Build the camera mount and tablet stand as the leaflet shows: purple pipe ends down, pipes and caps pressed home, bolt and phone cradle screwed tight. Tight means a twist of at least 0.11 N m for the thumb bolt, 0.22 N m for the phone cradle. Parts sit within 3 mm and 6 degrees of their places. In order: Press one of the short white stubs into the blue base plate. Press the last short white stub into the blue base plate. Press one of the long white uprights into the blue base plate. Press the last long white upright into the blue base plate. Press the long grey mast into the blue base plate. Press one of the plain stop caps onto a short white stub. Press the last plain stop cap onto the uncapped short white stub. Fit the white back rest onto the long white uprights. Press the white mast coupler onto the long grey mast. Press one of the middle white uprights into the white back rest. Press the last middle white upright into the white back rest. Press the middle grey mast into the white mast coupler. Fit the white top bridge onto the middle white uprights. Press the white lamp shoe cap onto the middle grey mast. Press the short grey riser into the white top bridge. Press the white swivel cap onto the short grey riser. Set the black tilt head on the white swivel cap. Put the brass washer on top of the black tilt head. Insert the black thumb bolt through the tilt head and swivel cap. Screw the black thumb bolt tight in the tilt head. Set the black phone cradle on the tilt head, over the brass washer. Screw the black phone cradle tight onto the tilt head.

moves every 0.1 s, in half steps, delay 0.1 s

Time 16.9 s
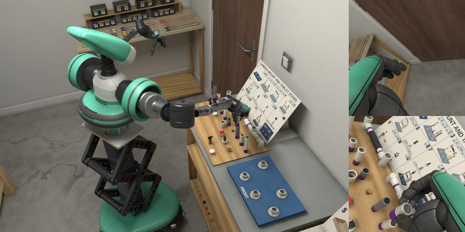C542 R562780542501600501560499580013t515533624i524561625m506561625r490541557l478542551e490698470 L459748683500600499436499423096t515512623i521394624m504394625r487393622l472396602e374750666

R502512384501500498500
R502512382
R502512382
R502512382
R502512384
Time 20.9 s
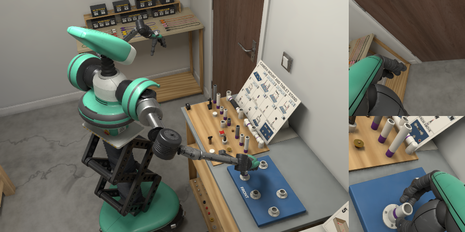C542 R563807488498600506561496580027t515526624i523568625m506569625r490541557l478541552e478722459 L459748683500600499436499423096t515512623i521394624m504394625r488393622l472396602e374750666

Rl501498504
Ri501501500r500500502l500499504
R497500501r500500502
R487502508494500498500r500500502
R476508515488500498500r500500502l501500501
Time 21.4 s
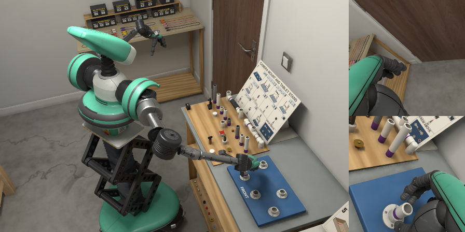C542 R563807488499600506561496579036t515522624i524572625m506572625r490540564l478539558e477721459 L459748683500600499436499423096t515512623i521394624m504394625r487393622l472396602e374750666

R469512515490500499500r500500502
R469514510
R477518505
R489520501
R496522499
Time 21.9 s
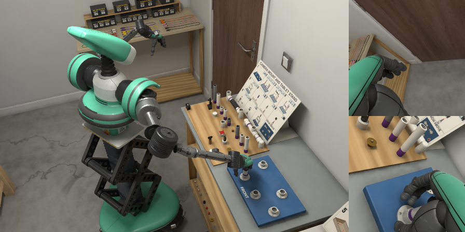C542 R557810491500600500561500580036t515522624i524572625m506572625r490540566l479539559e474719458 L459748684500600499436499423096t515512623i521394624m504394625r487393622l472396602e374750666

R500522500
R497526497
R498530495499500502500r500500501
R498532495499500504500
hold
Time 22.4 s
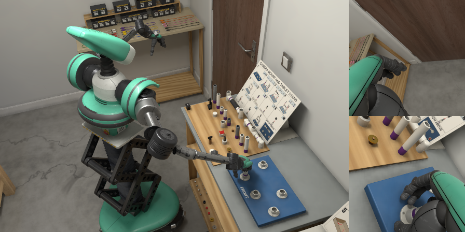C542 R557812491503600501561497580036t515522624i524572625m506572625r490540565l479539559e474721458 L458748684500600499436500423096t515512623i521394624m504394625r487393622l472396602e374750666

R495530496
Rr500501502
Rr500501503
hold
Re506516502
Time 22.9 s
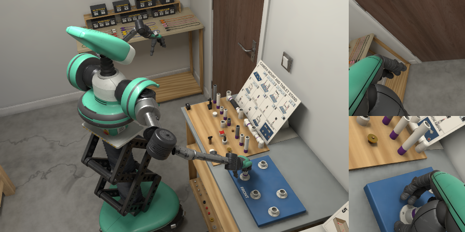C542 R557812491505600500561497579036t515522624i524572625m506572625r490540565l479539559e473721457 L458748684500600499436500423096t515512623i521394624m504394625r487393622l472396602e374750666

R498526495e500524500
R497500497r500500503e496508499
R499468497499500508500
R501428503501500503500
R500396506501500498500r500500499
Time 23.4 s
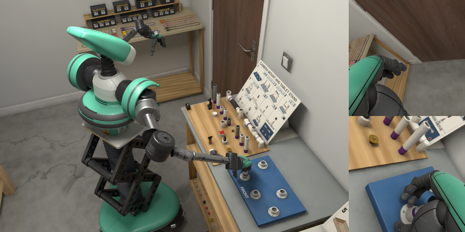C542 R557809490502600500561499579036t515522624i524572625m506572625r490540568l479539559e470720456 L459748683500600499436499423096t515512623i521394624m504394625r487393622l472396602e374750666

R497394528501502498500r500500498
R496410554501504498500
R497446582500504500500
R498476599499506502500
R496496611501506503500
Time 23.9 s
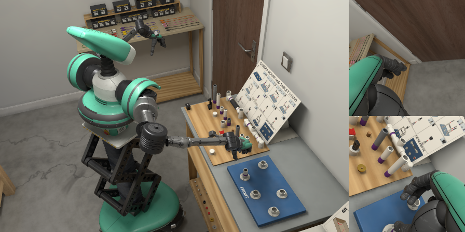C542 R556787503504600500563498578036t515522624i524572625m506572625r490540566l479539559e469707458 L459748683500600499436500423096t515512623i521394624m504394625r487393622l472396602e374750666

R495500613502506501500
R493502612502506501500e565440544
R493502612500508500500e573434557
R493504612499508502500e578434569
R492504616501506503500e574456568
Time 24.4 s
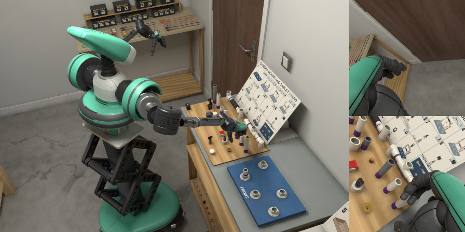C542 R555787529503600499567499574036t515522624i524572625m506572625r490540566l479539559e482695467 L459748683500600499436500423096t515512623i521394624m504394625r488393622l472396602e374750666

R490506615503506503500e565500546
R491504611504506501500e557544520
R496500609503508499500
R496498609501508498500
R496500609500508500500
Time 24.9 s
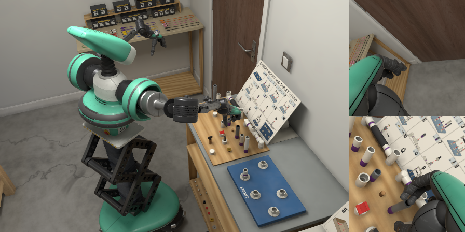C542 R553788558501600500571499570036t515522624i524572625m506572625r490540566l479539559e499698477 L459748684500600499436500423096t515512623i521394624m504394625r487393622l472396602e374750666

R498500611502508501500
R498502611502508501500
R496502611500508500500
R494502610500508500500
R494506610500506500500
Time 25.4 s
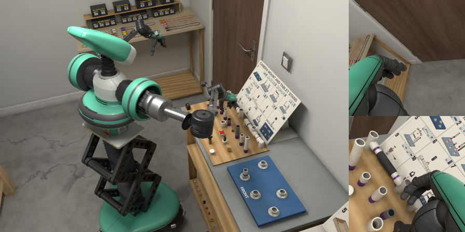C542 R552789590500600500576500565036t515522624i524572625m506572625r490540566l479539559e516734493 L459748683500600499436500423096t515512623i521394624m504394625r488393622l472396602e374750666

R495526602500506500500
R495548589
R495562558501504498500e501548558
R497564527
R500542506
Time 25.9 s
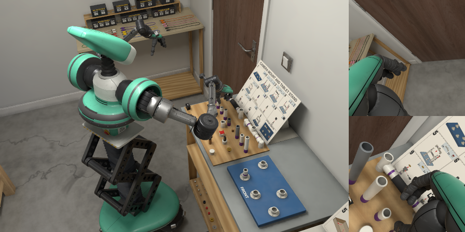C542 R551797611499600499579501561036t515522624i524572625m506572625r490540566l479539559e518751511 L459748684500600499436499423096t515512623i521394624m504394625r487393622l472396602e374750666

R500518500
hold
hold
R496520501
R493538502
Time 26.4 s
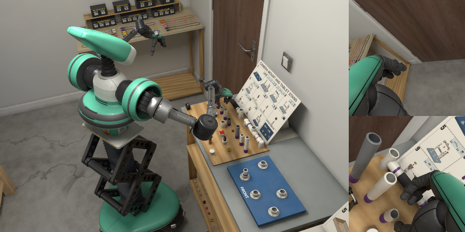C542 R551803612500600500579500561036t515522624i524572625m506572625r490540566l479539559e518753512 L459748683500600499436500423096t515512623i521394624m504394625r487393622l472396602e374750666

R495548502
R497540501
R498524499
hold
hold
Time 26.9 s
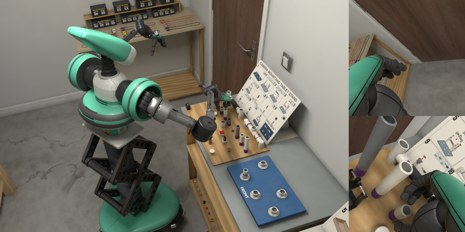C542 R550812612500600500579500561036t515522624i524572625m506572625r490540566l479539559e516756512 L459748683500600499436499423096t515512623i521394624m504394625r487393622l472396602e374750666

R500500500
Rt500501501i500497500m500497500
Rt500507501i500492500m500492500
Rt500511500i500488500m500489500
Rt501505499i499497499m500498499
Rt502517495i498492498m499492497r500500498l500501499
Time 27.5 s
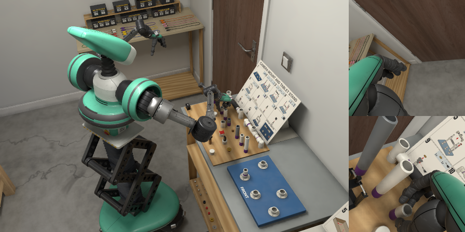C542 R550812612500600500579500561019t515529624i524563626m506563625r490540566l479539559e516757512 L459748683500600499436499423096t515512623i521394624m504394625r487393622l472396602e374750666

Rt500503500i500497500m500497500r499500500l500500501
Rt500496501i501502501m500500501l500500501
Rt501509497i499496498m500497498r500500499l500500499
Rt503525490i498490496m499491495r501500497l501500497
Rt502525491i498487496m499488495
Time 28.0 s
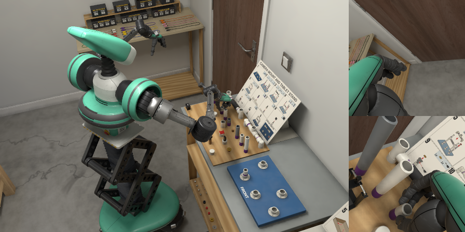C542 R550812612500600500579500561013t516534623i523562625m506562624r490540565l479539558e516757512 L459748683500600499436499423096t515512623i521394624m504394625r487393622l472396602e374750666

R500494500m500488496r500500497l501501497
R500466500t502523491i498486495m500487495r500500497
R500434500t502522491i498487495m500488495l500500498
R501408498t501521492i498488496r500500497l500500498
R502396494
